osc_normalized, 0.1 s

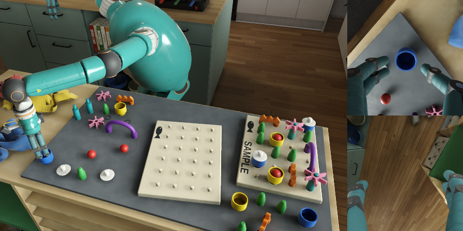R 364 -377 1057, 0 1 -100, 32 95 1, 126, tips 0 -75 146, 12 74 147, -12 74 147. L 595 531 936, -1 3 -100, 1 -100 -3, 54, tips 0 36 145, 12 -35 147, -12 -35 147. Base. Camera 489 1354 1661, -33 -68 -65, -89 45 -2

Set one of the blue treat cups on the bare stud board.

[0.000, 0.000, 0.000, 0.000, 0.000, 0.000, -1.00, 0.000, 0.000, 0.000, 0.000, 0.000, 0.000, 0.000, 0.000, 0.000, 0.001, -0.002, -0.052, 0.000, 0.000, 0.000, 0.17, 0.000, -0.008, 0.002, 0.000, 0.011, 0.003, 0.000, 0.011, 0.003, 0.000, 0.000, 0.000]
